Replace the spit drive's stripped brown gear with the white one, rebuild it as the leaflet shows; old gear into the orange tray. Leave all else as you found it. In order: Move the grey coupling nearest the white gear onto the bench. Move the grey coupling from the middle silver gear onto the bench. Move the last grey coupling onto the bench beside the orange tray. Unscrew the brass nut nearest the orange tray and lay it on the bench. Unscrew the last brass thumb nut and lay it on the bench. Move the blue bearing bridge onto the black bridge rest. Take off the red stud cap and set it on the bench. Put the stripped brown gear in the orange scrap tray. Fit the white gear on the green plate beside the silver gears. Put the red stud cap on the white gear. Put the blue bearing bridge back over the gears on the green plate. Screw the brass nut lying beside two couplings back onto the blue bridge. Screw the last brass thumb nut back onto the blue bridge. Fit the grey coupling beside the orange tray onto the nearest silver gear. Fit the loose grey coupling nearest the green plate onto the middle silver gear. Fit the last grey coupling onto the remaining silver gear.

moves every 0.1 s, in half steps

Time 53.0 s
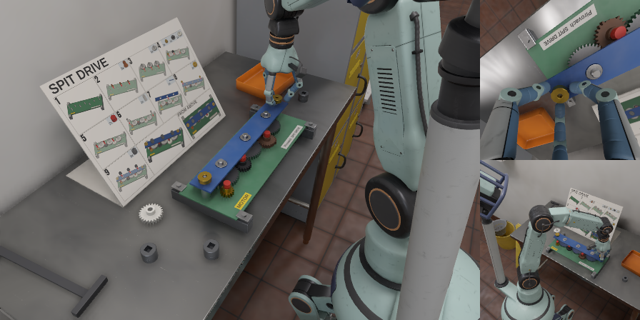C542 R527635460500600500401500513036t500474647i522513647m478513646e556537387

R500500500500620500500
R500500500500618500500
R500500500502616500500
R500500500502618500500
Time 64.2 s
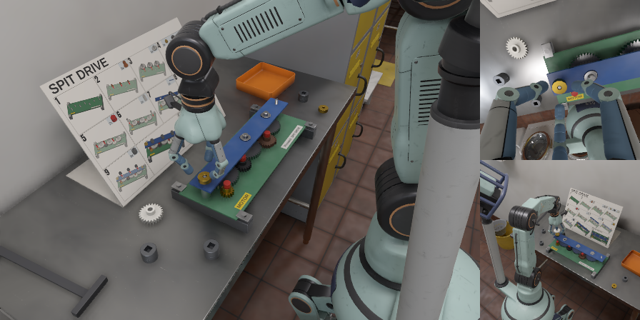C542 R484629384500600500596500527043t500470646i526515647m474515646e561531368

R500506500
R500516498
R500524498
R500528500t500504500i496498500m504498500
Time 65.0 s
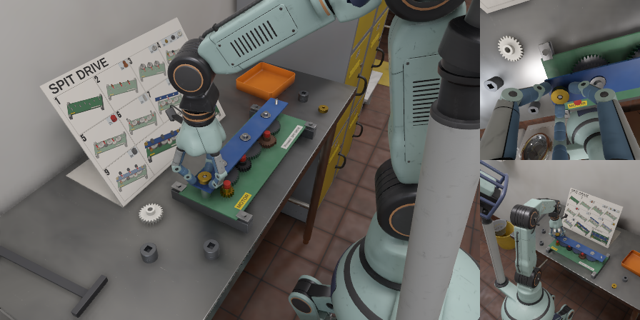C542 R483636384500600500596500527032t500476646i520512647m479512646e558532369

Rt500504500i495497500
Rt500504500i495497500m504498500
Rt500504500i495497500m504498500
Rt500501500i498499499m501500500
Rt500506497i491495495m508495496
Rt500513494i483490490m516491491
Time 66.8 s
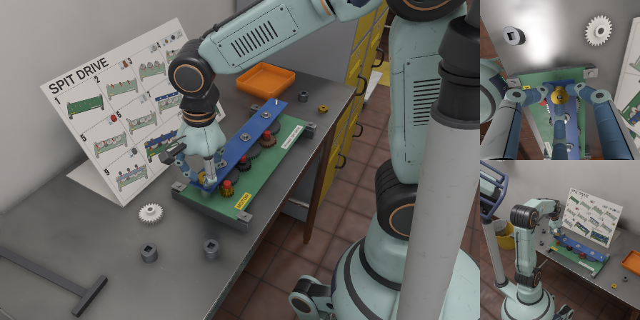C542 R483636384500600500452500587023t500480646i516509646m482510646e558532369

R500498502500382498500
R500498502498382500500
R500498502498380500500
R500498502500382500500
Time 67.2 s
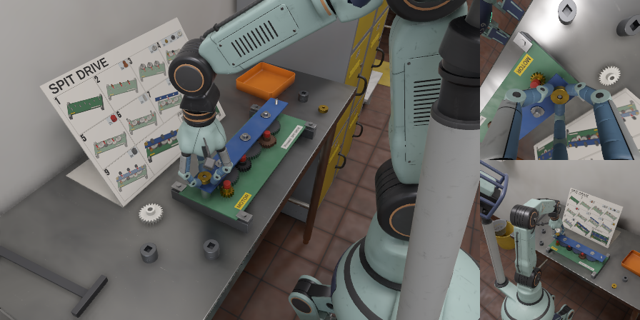C542 R484636384500600500401500517023t500480646i516509646m483509646e558532369

R500500502500382500500
R500500502498382500500
R499498502498384499500
R499498502500382500500
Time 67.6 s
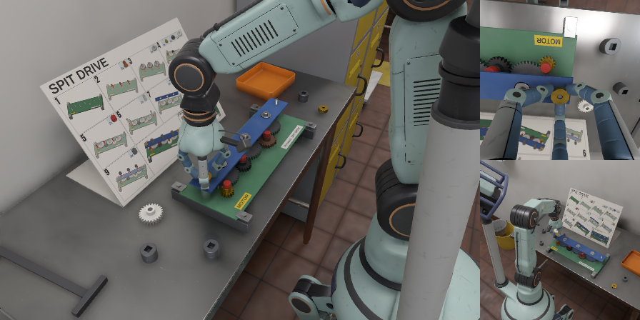C542 R484636384500600500425500434023t500480646i516509646m483510646e558532369

R498500500500382500500
R498500500500382500500
R498498500500382500500
R498498500498382500500
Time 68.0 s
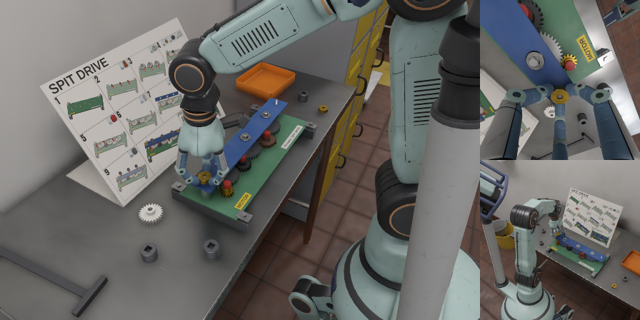C542 R484636384500600500504500400023t500480646i516509646m483510646e558532369

R498500500498384500500
R498500500500382500500
R498498500500388500500t500511495i485491492m515493493
R500498500500432500500t500504499i495497498m505497498
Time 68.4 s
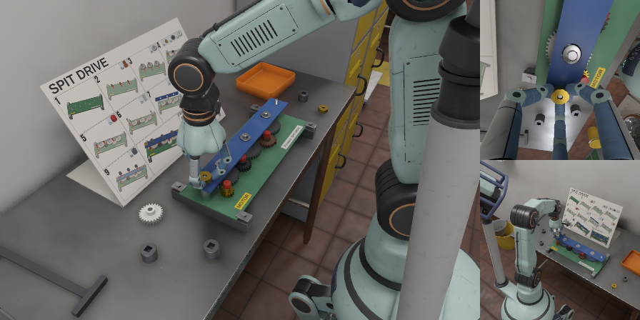C542 R484636384500600500575500434023t500480646i516509646m483510646e558532369

R500500500500476500500t500499500i501500500m499500500
R500500500500496500500t500497500i503501500m497501500
Rt500495500i504502500m496502500
hold
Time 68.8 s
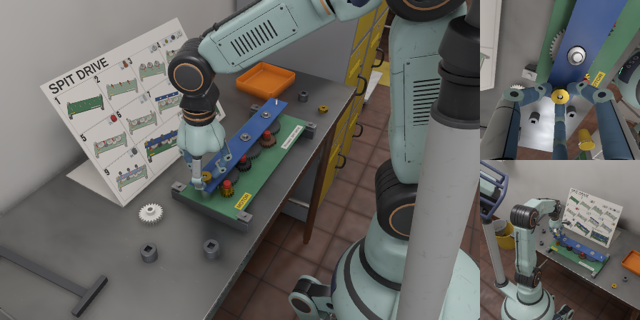C542 R484636384500600500578500438031t500476646i520511647m479512646e558532369

Rt500498500i504502500m499501500
Rt500499500i503502500m499501500
R500500500500508500500
R500500500500550500500t500499500m499501500
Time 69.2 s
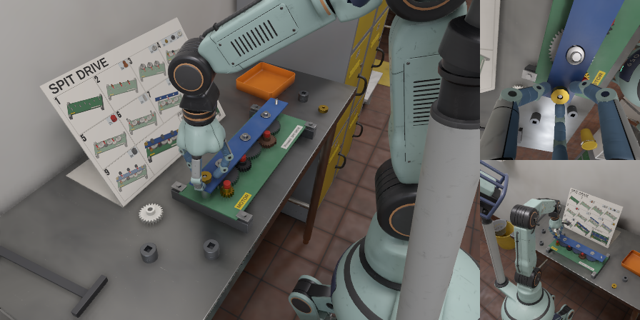C542 R484636384500600500574500432036t500474646i523513647m478513646e558532369

R500500500500594500500
R500500500500614500500
R500500500502618500500
R500500498502616500500
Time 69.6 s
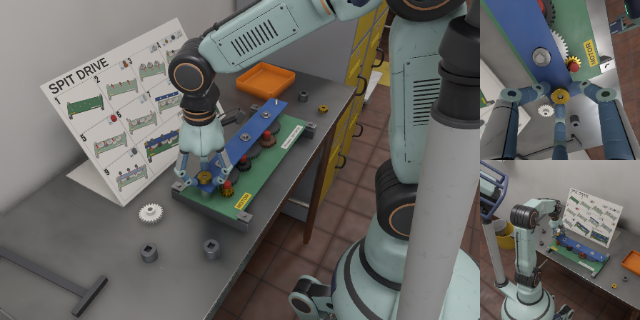C542 R484636384500600500498500400037t500474646i523513647m477513646e558532369

R500500498502616500500
R500500500500618500500
R500500500500620500500
R500500500502618500500
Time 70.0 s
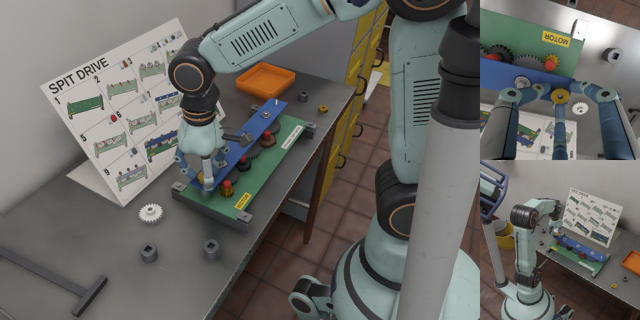C542 R484636384500600500421500439037t500474646i523513647m477513646e558532369

R500500500502618500500
R500500500500618500500
R500500500500616502500
R500500500502618500500
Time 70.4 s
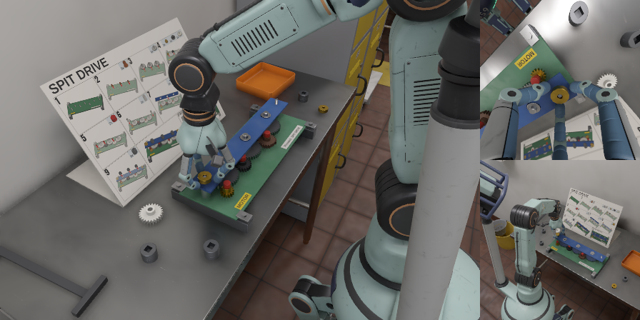C542 R484636384500600500402500522037t500474646i523513647m477513646e558532369

R500500500502616500500
R500500500500620500500
R500500500500618500500
R500500500502618500500
